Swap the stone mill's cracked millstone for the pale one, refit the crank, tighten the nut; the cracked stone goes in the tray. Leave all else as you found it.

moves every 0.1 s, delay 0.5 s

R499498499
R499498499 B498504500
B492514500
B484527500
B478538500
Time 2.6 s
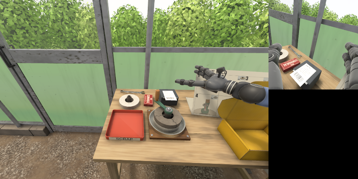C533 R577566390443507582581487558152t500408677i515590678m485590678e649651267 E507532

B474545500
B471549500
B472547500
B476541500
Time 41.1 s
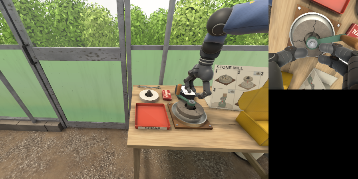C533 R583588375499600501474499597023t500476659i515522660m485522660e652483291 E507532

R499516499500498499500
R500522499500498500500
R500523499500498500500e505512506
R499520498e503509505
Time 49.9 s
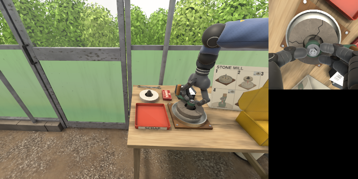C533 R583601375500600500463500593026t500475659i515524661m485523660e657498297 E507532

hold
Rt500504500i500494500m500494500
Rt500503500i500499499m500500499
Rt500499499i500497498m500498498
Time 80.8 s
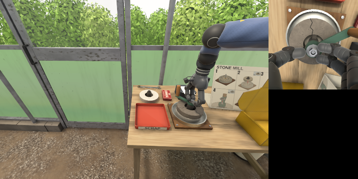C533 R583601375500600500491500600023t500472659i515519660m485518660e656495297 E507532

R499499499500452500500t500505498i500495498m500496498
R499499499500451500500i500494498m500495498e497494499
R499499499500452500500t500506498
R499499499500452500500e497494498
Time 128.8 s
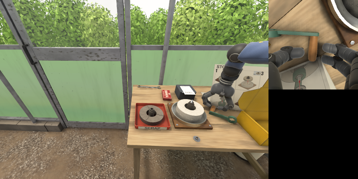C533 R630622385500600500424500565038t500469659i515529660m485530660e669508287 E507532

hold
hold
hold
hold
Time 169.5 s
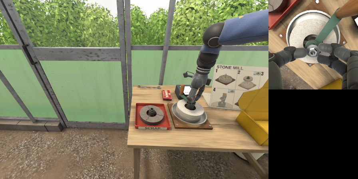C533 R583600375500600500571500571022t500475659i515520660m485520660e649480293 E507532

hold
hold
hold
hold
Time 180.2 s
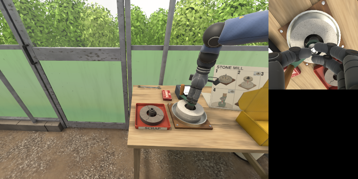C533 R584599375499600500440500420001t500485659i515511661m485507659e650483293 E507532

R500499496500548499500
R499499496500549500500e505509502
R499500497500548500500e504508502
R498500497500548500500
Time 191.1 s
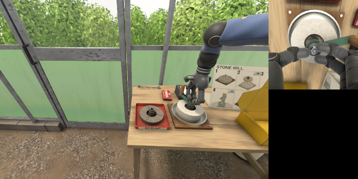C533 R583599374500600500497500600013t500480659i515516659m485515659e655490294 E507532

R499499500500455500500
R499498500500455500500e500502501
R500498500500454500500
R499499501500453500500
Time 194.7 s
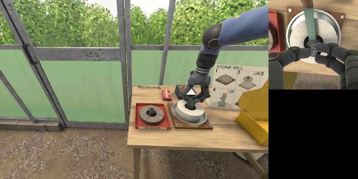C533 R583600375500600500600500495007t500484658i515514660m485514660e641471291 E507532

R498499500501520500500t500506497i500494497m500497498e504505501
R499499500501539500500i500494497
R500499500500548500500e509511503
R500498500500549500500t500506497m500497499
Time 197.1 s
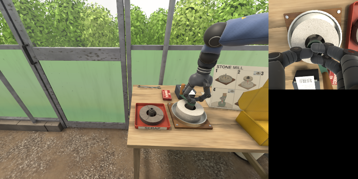C533 R584600374500600500404500528000t500488658i515504657m485505658e653488294 E507532

R497499500501546500500e504508502
R497499500500547500500
R497499500500544500500e502508503
R498499501500527500500
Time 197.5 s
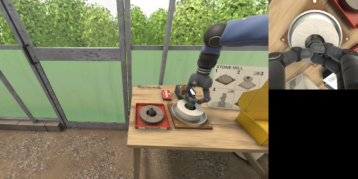C533 R584600374500600500446500584000t500488659i515503658m485505659e655492295 E507532

R499499501500510500500
hold
hold
hold
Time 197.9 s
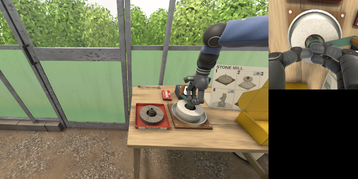C533 R583600374500600500513500599000t500488659i515502658m485505659e656494296 E507532

R499498501500497500500e500497498
R500496500500494500500t500500498i500507501m500504500e497490496
R500496500501487500500t500494499i500514502m500510501e495486495
R500496501501479500500t500491500i500514502e496489496
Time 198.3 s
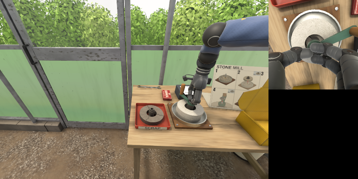C533 R583600374500600500529500596000t500488659i515502658m485505659e656494296 E507532

R500496501500467500500i500517503m500513502e498493497
R500499499500457500500i500508501m500509501e498496498
R501499499500452500500m500505500
R500498500500452500500e498495498
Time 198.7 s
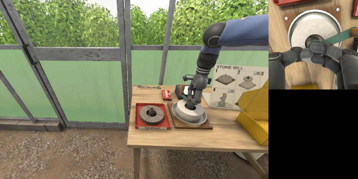C533 R583600374500600499526501597000t500488658i515503658m485505659e655492295 E507532

R500498500500453500500i500499500
R500498500500453500500e497494499
R500499500500453500500e500500500
R499498500500455500500
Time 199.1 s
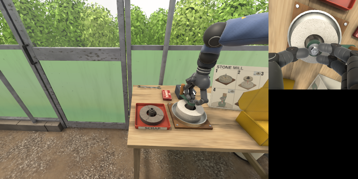C533 R584599374500600500470500595017t500480658i515520660m485519660e653488294 E507532

R499499500500455500500
R499498501500455500500e496495500
R499498500500454500500
R498498500500452500500e495493500
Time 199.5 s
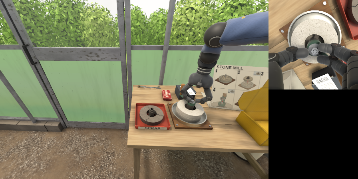C533 R584599374500600500415500552018t500479658i515519660m485520660e652485293 E507532

R498499500500452500500
R499499500500452500500e494493500
R499498500500452500500
R498498500500452500500e494493500
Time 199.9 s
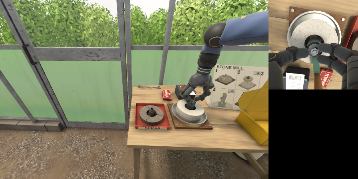C533 R584599375500600500401500486018t500479658i515519660m485520660e651484293 E507532

R497498500500453500500
R497499500500453500500e493492500
R498499499500453500500
R498498499500453500500e494492498
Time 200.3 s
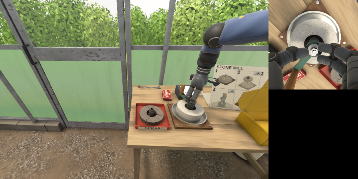C533 R584599375500600500435500424018t500479658i515519660m485520660e649480292 E507532

R498498499500452500500
R498498498500453500500e493492499
R498499498500452501500
R498499498500452501500e493491498
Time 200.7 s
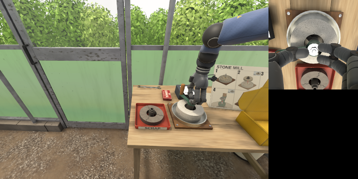C533 R583599375500600500502500400018t500479658i515519660m485520660e645476292 E507532

R499500498500453500500
R498499498500452500500
R499499498500452500500e492492499
R499500498500452500500
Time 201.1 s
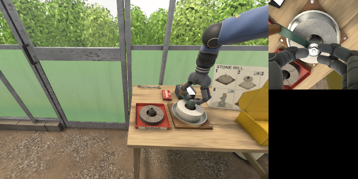C533 R583599375500600500567500426018t500479658i515519660m485520660e642472291 E507532

R499499498500458500500
R499499498500477500500
hold
R499499499500499500500
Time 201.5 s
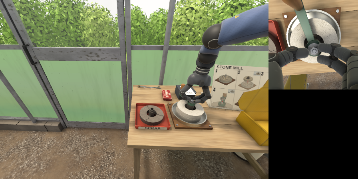C533 R583600375500600500599500489018t500479658i515519660m485520660e639468290 E507532

R499498500
hold
R499498499500506500500t500505500i500495500m500496500e506507502
R499499499500521500500e522525506
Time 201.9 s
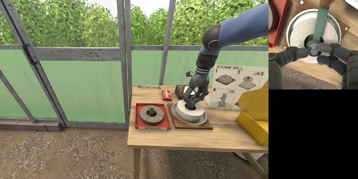C533 R583600374500600500593500536018t500479658i515519660m485520660e636464289 E507532

R499499500500530500500i500495500m500496500
R500500500500520500500t500503500i500495500m500495500e511515505
Rt500499500i500495500
Rt500498500i500495500m500495500
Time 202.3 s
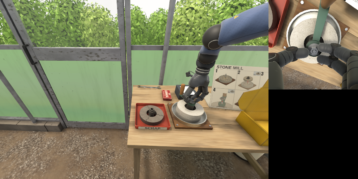C533 R583600374500600500593500536017t500479658i515519660m485520660e636464290 E507532

Ri500500499m500495500
Ri500500499m500495500
Rt500501500i500499499m500501500
Rt500503499i500496499m500500499
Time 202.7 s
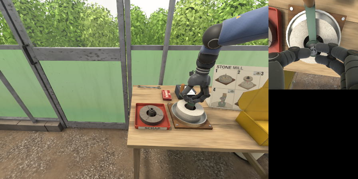C533 R583600374500600500600500506007t500484659i515513660m485514660e642471291 E507532

R498498499500506500500t500506497i500495498m500499498
R498498500500525500500t500506497i500494497m500497498
R499499500501542499500t500505498i500493497m500496499
R500499500501548499500e508512503
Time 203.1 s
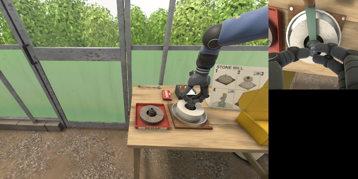C533 R583600375500600500600500506006t500482659i515512660m485509660e642472291 E507532

R500499500500549500500
R500499499500549500500t500506497i500496498m500498499e508512504
R501499499500549499500t500506497i500497499
R501499499500549499500m500498499e507511503
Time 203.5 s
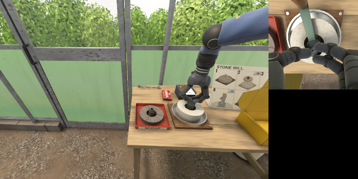C533 R583600375500600500598500481003t500485658i515511660m485509659e643473291 E507532

R501499498500550500500
R501499498500549500500e508511502
R501499498500549499500
R501499498500549499500e507511502
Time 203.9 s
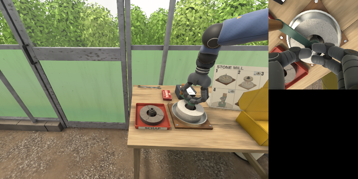C533 R583600375500600500560500420000t500485658i515506658m485506658e646477292 E507532

R501499497500549500500
R500499497500549500500e507511501
R500499497500549499500
R500499497500549499500e506509502
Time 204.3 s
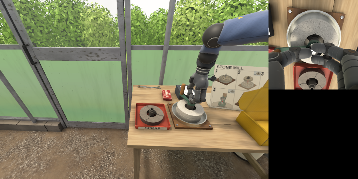C533 R583600375500600500490500400000t500485658i515505658m485506658e649482293 E507532

R499499497500547500500
R499499496500546500500e506510501
R499499496500547499500e505509501
R498499497500547499500e505509501
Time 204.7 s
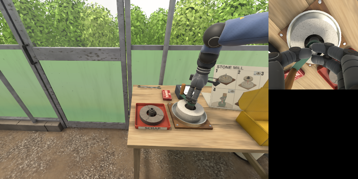C533 R584600375499600500425499433000t500486658i515505658m485506658e652485294 E507532

R497499497500547500500
R497499497501547500500e505508501
R497499498501547500500
R497499498500546500500t500505497i500499500m500497499
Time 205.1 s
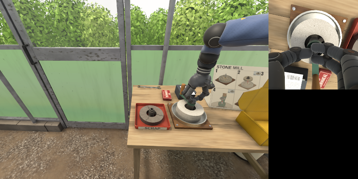C533 R584600375500600500400500499000t500487658i515504658m485506658e654489294 E507532

R497499499500546500500e502508503
R497499499500546499500t500505498
R497499500500547499500i500499500e502507503
R497499500500547500500
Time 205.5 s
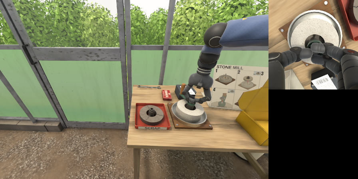C533 R584600374500600500424500565000t500487658i515504657m485506658e655492295 E507532

R498499500500540500500e503506502
R499499500500521500500
R499499500501506500500
hold
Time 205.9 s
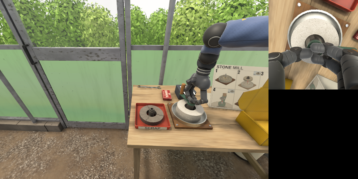C533 R584600374500600500483500599000t500488658i515503657m485506658e656494296 E507532

R499499500500500500500
hold
Rt500506497i500499500m500496499
R500498500500498500500t500504498i500501501m500499500
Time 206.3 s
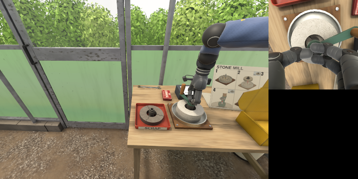C533 R583600374500600500529500596000t500488658i515503658m485506659e657496297 E507532

R500497500500496500500t500498500i500508502m500506501e498494497
R500496500500490500500t500493500i500510501m500510501e495485494
R500496500501482500500t500491501i500510501m500511501e496487495
R501497501501470500500i500514502m500513501e498492496
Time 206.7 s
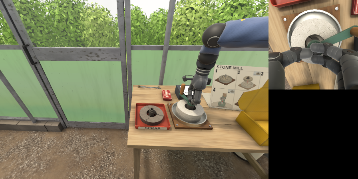C533 R583600374500600500529500596000t500488658i515503658m485506659e657496297 E507532

R500499500500459500500t500497500i500510501m500507500
R500498500500454500500i500507501m500503500e498496498
R500498500500452500500
R500498499499452500500i500501501e498494498
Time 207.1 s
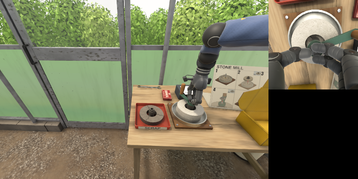C533 R583600373500600500519500598003t500484658i515508658m485511659e655492296 E507532

R500499500499452500500
R499498501500453500500e497494498
R500499500500454500500
R499498500500456500500
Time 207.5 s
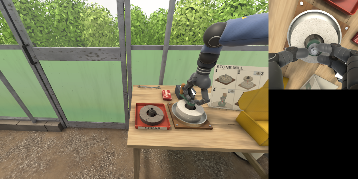C533 R584599374500600501458500591018t500479658i515519659m485520660e654489294 E507532

R499498500500455500500
R499499500500453500500
R499499500500453500500
R498498501500453500500e496495500
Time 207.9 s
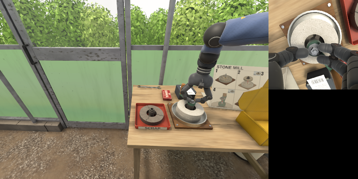C533 R584599374500600500409500541018t500479658i515520660m485520660e652486293 E507532

R498498501500453500500
R498498500500453500500e495493500
R498499499499452500500
R498498499500452500500e494492500
